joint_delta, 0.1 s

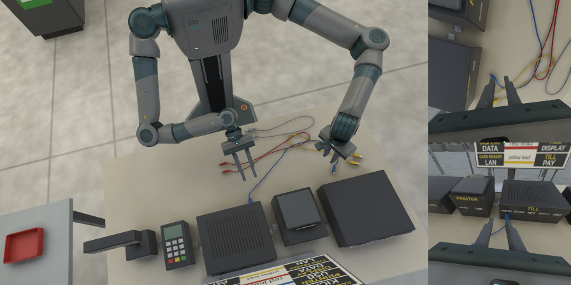R joints 50 18 -75 114 2 -89 81, 660 16 971, 81 11 -58, 4 -99 -14, 36. L joints 77 48 -83 91 74 -87 -25, 667 358 968, 8 9 -99, -92 -37 -10, 26. Torso joints 802. Base. Camera 952 -88 2010, -42 0 -91, 22 97 -10

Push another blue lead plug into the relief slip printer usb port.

R439531542590508609584500 L492483515405530507634500 B500500500
